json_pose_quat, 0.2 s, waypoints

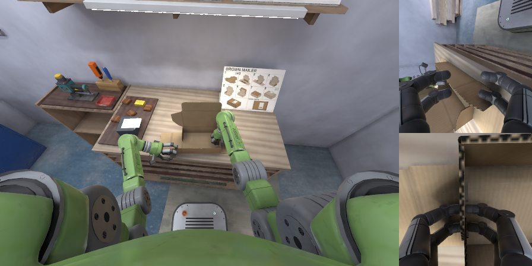R 524 -122 -2, 2 1 -100, -1 100 1, 0, tips 19 -9 128, 18 4 128, -18 7 129, -18 -8 129. L 407 148 62, 1 -83 -55, 0 55 -83, 49, tips 18 32 130, 18 -32 130, -18 -32 130, -18 32 131. Base. Head 0 57. Camera 77 13 776, 56 -1 -83, 0 -100 1
{"right": {"position": [0.524, -0.122, -0.002], "rotation": [0.010, -0.004, 1.000, 0.004], "gripper": 0.000, "thumb": [0.019, -0.009, 0.128], "index": [0.018, 0.004, 0.128], "middle": [-0.018, 0.007, 0.129], "ring": [-0.018, -0.008, 0.129]}, "left": {"position": [0.407, 0.148, 0.062], "rotation": [0.003, -0.004, 0.881, -0.473], "gripper": 0.049, "thumb": [0.018, 0.032, 0.130], "index": [0.018, -0.032, 0.130], "middle": [-0.018, -0.032, 0.130], "ring": [-0.018, 0.032, 0.131]}, "base": [0.000, 0.000, 0.000], "head": [0.002, 0.995]}

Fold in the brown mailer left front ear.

{"right": {"position": [0.520, -0.124, -0.017], "rotation": [0.000, -0.004, 1.000, 0.003], "thumb": [0.019, -0.003, 0.125], "index": [0.018, -0.005, 0.123], "middle": [-0.018, -0.007, 0.123], "ring": [-0.018, 0.006, 0.123]}, "left": {"position": [0.439, 0.142, 0.058], "rotation": [0.003, -0.005, 0.883, -0.470], "gripper": 0.048, "middle": [-0.018, -0.033, 0.130]}, "head": [0.001, 0.993]}
